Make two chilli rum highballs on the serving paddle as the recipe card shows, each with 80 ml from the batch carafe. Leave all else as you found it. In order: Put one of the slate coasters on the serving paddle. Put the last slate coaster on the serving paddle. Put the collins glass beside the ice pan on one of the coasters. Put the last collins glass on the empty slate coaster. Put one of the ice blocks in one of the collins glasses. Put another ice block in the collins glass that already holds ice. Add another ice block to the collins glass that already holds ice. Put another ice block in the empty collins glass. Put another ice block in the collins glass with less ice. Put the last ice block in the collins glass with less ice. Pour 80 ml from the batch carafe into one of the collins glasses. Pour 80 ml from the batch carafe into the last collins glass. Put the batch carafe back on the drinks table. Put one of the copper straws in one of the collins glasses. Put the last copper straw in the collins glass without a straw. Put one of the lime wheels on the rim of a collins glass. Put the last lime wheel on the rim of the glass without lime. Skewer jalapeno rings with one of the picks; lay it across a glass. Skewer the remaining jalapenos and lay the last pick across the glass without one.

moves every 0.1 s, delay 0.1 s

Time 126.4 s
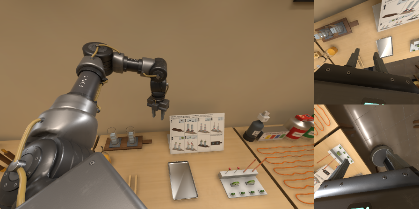C537 R652619245500600500482500402110e648530187 L503619373500600500590500457042e446532360 E541537

B500500517
B500500524
L498501501 B500500531
R499499502 L498500500 B500500538
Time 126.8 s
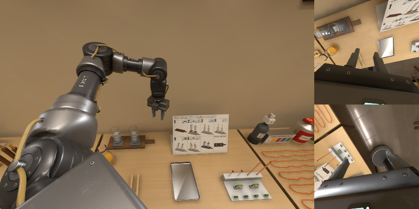C537 R652619245500600500482500402110e648530188 L502619373500600500590500457042e446532360 E541537

B500500544
L499499500 B500500550
R499500500 L499500500 B500500555
B500500560
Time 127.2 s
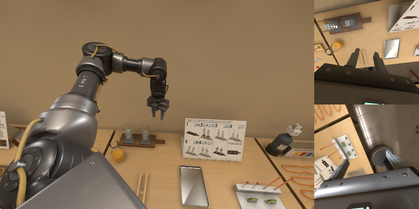C537 R652619245500600500482500402110e648530188 L502619373500600500590500457042e446532360 E541537

B500500565
B500500570
L499500500 B500500574
R499500501 B500500578
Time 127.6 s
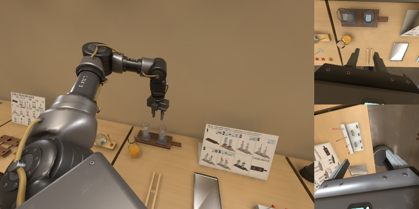C537 R652619245500600500482500402110e648530188 L502619373500600500590500457042e445532360 E541537

B500500580
B500500584
L499500500 B500500586
B499500585
